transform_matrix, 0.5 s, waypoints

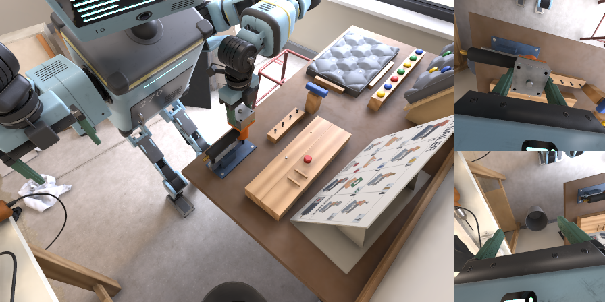R 340 -344 363, 0 0 -100, 0 100 0, 110. L 394 80 167, 0 -1 -100, 0 100 -1, 60. Base. Camera 787 -312 768, -45 37 -82, 71 69 -8
right matrix: -1.000 0.001 0.002 0.340 0.001 1.000 0.000 -0.344 -0.002 0.000 -1.000 0.363; gripper: 0.110
left matrix: -1.000 0.003 -0.004 0.394 0.004 1.000 -0.005 0.080 0.004 -0.005 -1.000 0.167; gripper: 0.060
base: 0.000 0.000 0.000

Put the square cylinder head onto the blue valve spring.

left matrix: -1.000 0.004 -0.004 0.394 0.004 1.000 -0.005 0.080 0.004 -0.005 -1.000 0.165; gripper: 0.075
